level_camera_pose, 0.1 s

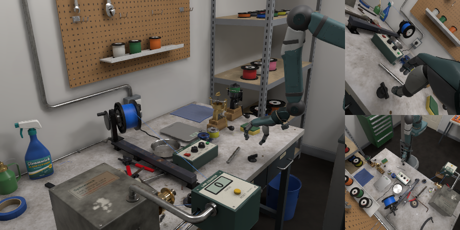R 354 638 1259, -20 97 10, -86 -23 46, 49, tips 15 15 124, 21 79 125, 4 79 125. Base. Camera 1546, -1 37 93, 100 3 0
R589659565480597510414477546049t500500500i500500500m500500500 B500500500

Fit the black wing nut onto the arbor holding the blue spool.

R589662565481598510414479546049
